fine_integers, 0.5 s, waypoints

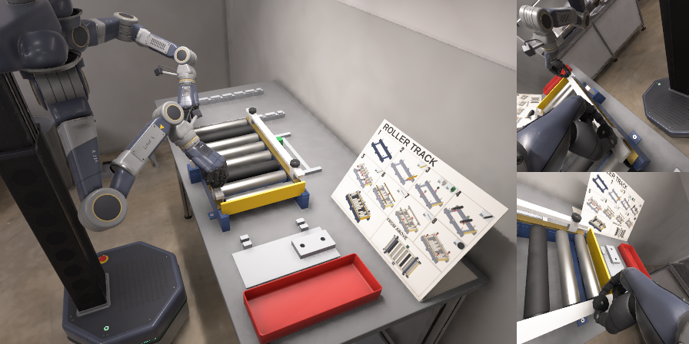R 402 -273 126, 0 0 -100, 74 -68 0, 13, tips 12 28 124, 17 67 125, 6 45 63, -10 43 56, -22 42 51. L 398 108 126, 0 1 -100, 28 96 0, 11, tips 24 -29 124, 15 -64 125, 7 -45 62, -10 -43 56, -22 -42 50. Base. Camera 233 -1084 794, 28 74 -61, 93 -36 -1
40166,-27340,12555,-28767,-12605,6,1289,1225,2813,12398,1652,6684,12521,649,4521,6252,-1001,4295,5589,-2178,4151,5070,39786,10844,12566,-4453,-31043,-76,1110,2366,-2857,12372,1524,-6449,12513,681,-4487,6244,-995,-4312,5576,-2171,-4179,5049,0,0,0

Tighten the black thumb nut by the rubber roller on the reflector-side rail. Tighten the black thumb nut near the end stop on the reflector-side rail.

40166,-27340,12755,-28832,-12428,53,1947,1247,2329,12416,1692,7159,12550,652,4438,6308,-1013,4321,5573,-2130,4110,5157,39973,10930,12632,-4591,-31062,-96,1773,2341,-2355,12382,1468,-6944,12528,678,-4461,6313,-1035,-4273,5573,-2100,-4099,5115,42,0,-3
